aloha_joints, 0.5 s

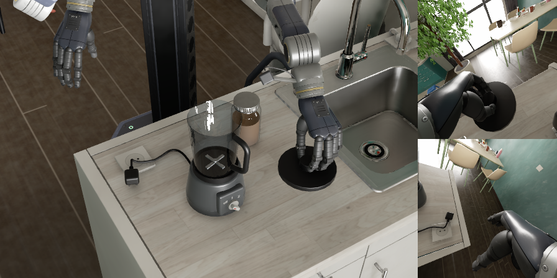R joints -4 70 -45 77 21 -103 47, 577 28 272, 0 0 -100, 100 0 0, 96, tips 15 -12 123, 21 106 124, 4 106 125, -13 107 122, -28 104 102. L joints 46 82 -58 26 53 -50 24, 698 592 221, 23 -6 -97, -73 -67 -13, 28, tips 15 -25 124, 22 -69 125, 4 -69 125, -12 -63 122, -28 -65 109. Torso joints 623. Camera 1639 635 1196, -69 -19 -70, -26 97 -1
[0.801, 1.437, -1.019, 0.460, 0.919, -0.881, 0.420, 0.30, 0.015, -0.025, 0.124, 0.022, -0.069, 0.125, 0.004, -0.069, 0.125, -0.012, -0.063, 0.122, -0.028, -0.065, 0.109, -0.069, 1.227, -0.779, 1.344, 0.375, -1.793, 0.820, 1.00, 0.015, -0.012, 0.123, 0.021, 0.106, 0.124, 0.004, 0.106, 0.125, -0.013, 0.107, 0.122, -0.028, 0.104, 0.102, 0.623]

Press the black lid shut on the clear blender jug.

[0.858, 1.549, -1.016, 0.755, 0.906, -1.152, 0.576, 0.14, 0.016, -0.040, 0.120, 0.021, -0.059, 0.123, 0.004, -0.063, 0.124, -0.012, -0.063, 0.122, -0.028, -0.066, 0.109, -0.068, 1.228, -0.779, 1.342, 0.375, -1.792, 0.818, 1.00, 0.015, -0.012, 0.123, 0.021, 0.106, 0.124, 0.004, 0.106, 0.125, -0.013, 0.107, 0.122, -0.028, 0.104, 0.102, 0.623]
